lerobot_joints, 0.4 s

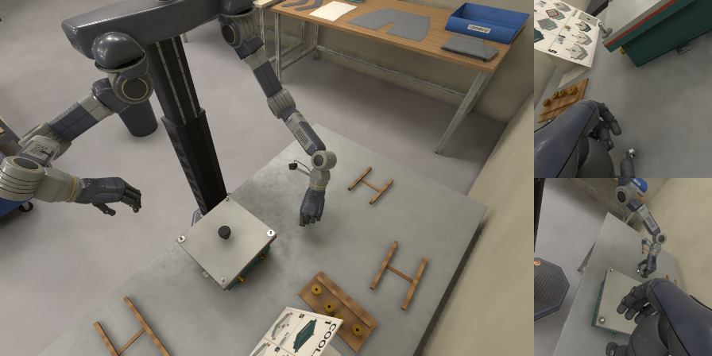R joints 107 70 -69 95 110 -109 -80, 267 -436 322, 0 -1 -100, 26 97 -1, 40, tips 15 19 124, 21 74 126, 4 74 125, -13 75 122, -28 76 109. L joints 4 38 -33 43 54 -57 -65, 557 17 18, 0 0 -100, -35 94 0, 20, tips 17 -23 106, 17 -72 107, 6 -44 74, -10 -40 66, -21 -39 60. Torso joints 752. Base. Camera 861 -462 916, -47 45 -76, 73 68 -5
{"right_j1.pos": 106.7, "right_j2.pos": 70.4, "right_j3.pos": -68.9, "right_j4.pos": 94.9, "right_j5.pos": 110.0, "right_j6.pos": -109.3, "right_j7.pos": -80.0, "right_grip.pos": 41, "right_thumb_x.pos": 15.0, "right_thumb_y.pos": 19.2, "right_thumb_z.pos": 124.4, "right_index_x.pos": 21.3, "right_index_y.pos": 74.2, "right_index_z.pos": 125.6, "right_middle_x.pos": 4.3, "right_middle_y.pos": 73.6, "right_middle_z.pos": 125.4, "right_ring_x.pos": -13.0, "right_ring_y.pos": 74.7, "right_ring_z.pos": 122.0, "right_little_x.pos": -27.6, "right_little_y.pos": 76.1, "right_little_z.pos": 109.3, "left_j1.pos": 3.5, "left_j2.pos": 38.1, "left_j3.pos": -32.9, "left_j4.pos": 42.7, "left_j5.pos": 54.3, "left_j6.pos": -56.5, "left_j7.pos": -65.2, "left_grip.pos": 21, "left_thumb_x.pos": 16.8, "left_thumb_y.pos": -22.6, "left_thumb_z.pos": 106.1, "left_index_x.pos": 17.0, "left_index_y.pos": -72.0, "left_index_z.pos": 107.5, "left_middle_x.pos": 5.8, "left_middle_y.pos": -43.7, "left_middle_z.pos": 73.8, "left_ring_x.pos": -9.9, "left_ring_y.pos": -39.9, "left_ring_z.pos": 66.0, "left_little_x.pos": -21.0, "left_little_y.pos": -38.7, "left_little_z.pos": 59.9, "t1.pos": 751.6, "forward.pos": 0.0, "left.pos": 0.0, "turn_left.pos": 0.0}

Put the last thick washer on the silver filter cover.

{"right_j1.pos": 106.7, "right_j2.pos": 70.4, "right_j3.pos": -68.9, "right_j4.pos": 94.9, "right_j5.pos": 110.0, "right_j6.pos": -109.3, "right_j7.pos": -80.0, "right_grip.pos": 41, "right_thumb_x.pos": 15.2, "right_thumb_y.pos": 19.0, "right_thumb_z.pos": 124.4, "right_index_x.pos": 21.3, "right_index_y.pos": 73.7, "right_index_z.pos": 125.6, "right_middle_x.pos": 4.3, "right_middle_y.pos": 73.5, "right_middle_z.pos": 125.3, "right_ring_x.pos": -13.0, "right_ring_y.pos": 74.7, "right_ring_z.pos": 122.0, "right_little_x.pos": -28.0, "right_little_y.pos": 76.6, "right_little_z.pos": 109.3, "left_j1.pos": 2.2, "left_j2.pos": 38.7, "left_j3.pos": -32.4, "left_j4.pos": 39.7, "left_j5.pos": 55.4, "left_j6.pos": -54.8, "left_j7.pos": -66.8, "left_grip.pos": 22, "left_thumb_x.pos": 16.7, "left_thumb_y.pos": -22.5, "left_thumb_z.pos": 106.0, "left_index_x.pos": 16.7, "left_index_y.pos": -72.4, "left_index_z.pos": 107.8, "left_middle_x.pos": 5.7, "left_middle_y.pos": -43.7, "left_middle_z.pos": 73.6, "left_ring_x.pos": -10.0, "left_ring_y.pos": -40.4, "left_ring_z.pos": 65.7, "left_little_x.pos": -20.7, "left_little_y.pos": -38.7, "left_little_z.pos": 60.0, "t1.pos": 751.6, "forward.pos": -0.2, "left.pos": 0.0, "turn_left.pos": 0.0}
